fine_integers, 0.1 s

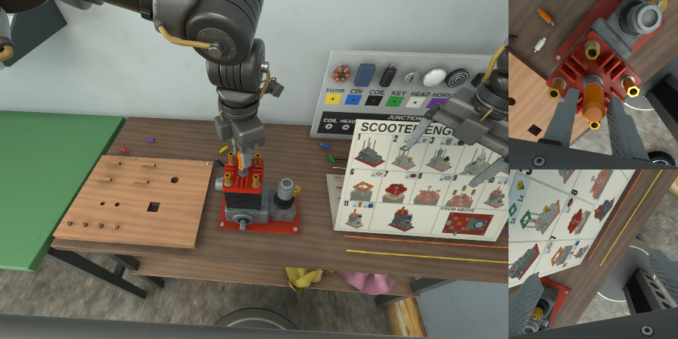R 429 -341 266, 0 0 -100, -76 -65 0, 110. L 460 45 220, 0 0 -100, -88 -48 0, 31. Base. Camera 125 3 607, 61 3 -79, 5 -100 0
42853,-34081,26629,28539,-13079,-2,11000,45988,4478,21957,27033,-16005,-47,3074,0,0,0

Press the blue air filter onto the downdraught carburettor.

42835,-34116,26585,28546,-13083,18,11000,46187,4871,25042,27036,-16004,-18,3074,1,-1,3
